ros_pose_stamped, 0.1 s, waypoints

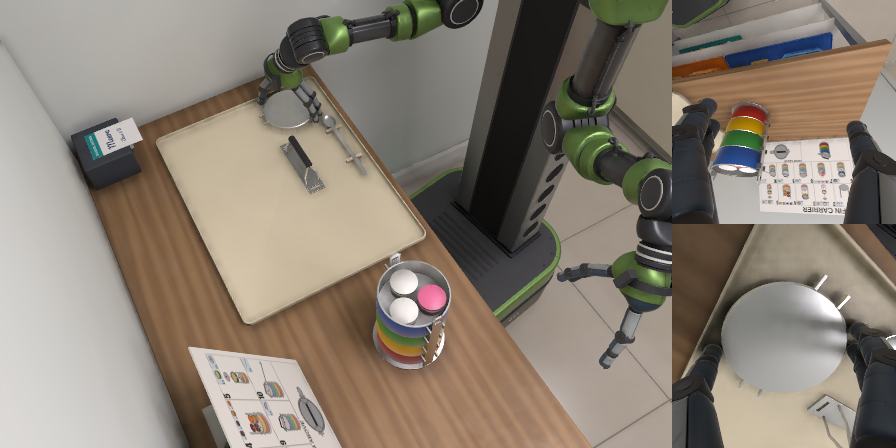R 364 -347 20, 0 1 -100, -52 85 1, 126, tips 0 -74 145, 12 73 146, -12 73 146. L 343 476 204, 38 -19 -91, 45 89 0, 126, tips 0 75 145, 12 -74 147, -12 -74 147. Base. Camera 879 571 1139, -30 -44 -85, -79 62 -4
right_pose: {position: {x: 0.3644, y: -0.3466, z: 0.0198}, orientation: {x: 0.270, y: -0.963, z: -0.003, w: 0.001}}
right_gripper: {position: 0.1261}
right_thumb: {thumb_x: 0.0000, thumb_y: -0.0744, thumb_z: 0.1453}
right_index: {index_x: 0.0115, index_y: 0.0733, index_z: 0.1464}
right_middle: {middle_x: -0.0115, middle_y: 0.0728, middle_z: 0.1465}
left_pose: {position: {x: 0.3425, y: 0.4764, z: 0.2036}, orientation: {x: 0.228, y: 0.949, z: -0.050, w: 0.211}}
left_gripper: {position: 0.1261}
left_thumb: {thumb_x: 0.0000, thumb_y: 0.0752, thumb_z: 0.1454}
left_index: {index_x: 0.0115, index_y: -0.0741, index_z: 0.1465}
left_middle: {middle_x: -0.0115, middle_y: -0.0741, middle_z: 0.1465}
base: {forward: 0.0000, left: 0.0000, turn_left: 0.000}

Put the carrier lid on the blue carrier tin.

right_pose: {position: {x: 0.3639, y: -0.3464, z: 0.0193}, orientation: {x: 0.270, y: -0.963, z: -0.004, w: 0.001}}
right_gripper: {position: 0.1038}
right_thumb: {thumb_x: 0.0000, thumb_y: -0.0571, thumb_z: 0.1482}
right_index: {index_x: 0.0115, index_y: 0.0591, index_z: 0.1489}
right_middle: {middle_x: -0.0115, middle_y: 0.0584, middle_z: 0.1487}
left_pose: {position: {x: 0.3428, y: 0.4770, z: 0.2031}, orientation: {x: 0.228, y: 0.949, z: -0.050, w: 0.211}}
base: {forward: 0.0000, left: 0.0003, turn_left: 0.000}
